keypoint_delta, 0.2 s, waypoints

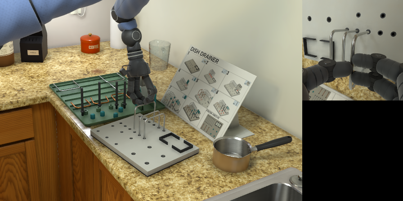R 6 707 1464, 23 93 -28, -61 36 71, 0, tips 0 -12 159, 15 9 160, -15 9 159. Base. Camera 839, 2 43 90, 100 -4 0

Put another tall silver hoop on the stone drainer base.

R500502500t500503498i500497498m500497498 B500500500
